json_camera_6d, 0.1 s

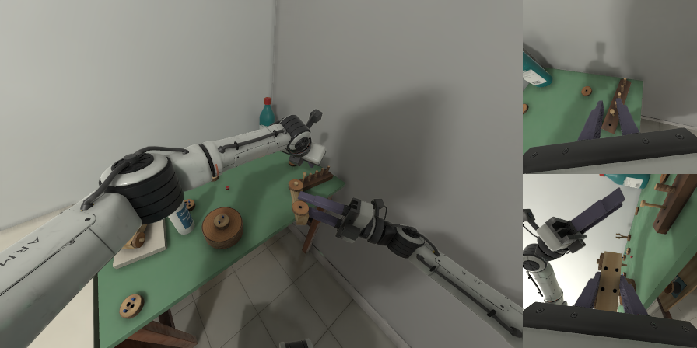R 118 83 513, -89 -31 34, 0 73 69, 43. L 166 -44 632, 36 20 91, 82 39 -41, 30. Base. Head -6 43. Camera 1257, 0 -73 -68
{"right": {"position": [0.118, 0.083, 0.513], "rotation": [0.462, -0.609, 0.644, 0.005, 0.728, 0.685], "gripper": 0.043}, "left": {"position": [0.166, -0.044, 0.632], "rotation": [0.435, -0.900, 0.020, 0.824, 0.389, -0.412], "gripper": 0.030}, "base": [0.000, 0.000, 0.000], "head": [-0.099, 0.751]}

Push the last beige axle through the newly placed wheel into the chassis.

{"right": {"position": [0.118, 0.083, 0.513], "rotation": [0.462, -0.609, 0.644, 0.003, 0.728, 0.686], "gripper": 0.033}, "left": {"position": [0.167, -0.038, 0.638], "rotation": [0.435, -0.900, 0.020, 0.824, 0.389, -0.412], "gripper": 0.030}, "base": [0.000, 0.000, 0.000], "head": [-0.099, 0.751]}
